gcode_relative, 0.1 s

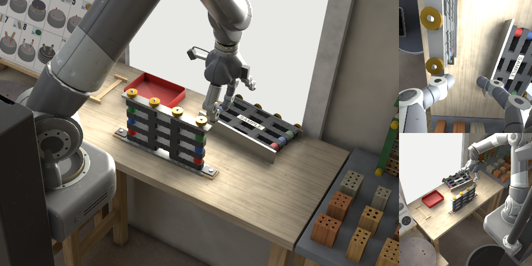R 553 -98 1023, 0 0 -100, 100 7 0, 39, tips 0 -32 176, 30 125 157, 0 30 178, -30 125 157. Base. Camera -554 -716 1975, 66 40 -63, 56 -83 6

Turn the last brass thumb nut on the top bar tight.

G91 G1 X-13.4 Y7.2 Z-0.1 A0.0 B0.0 C0.0 S39.2
M100 (thumb) 0.0 -1.3 0.2
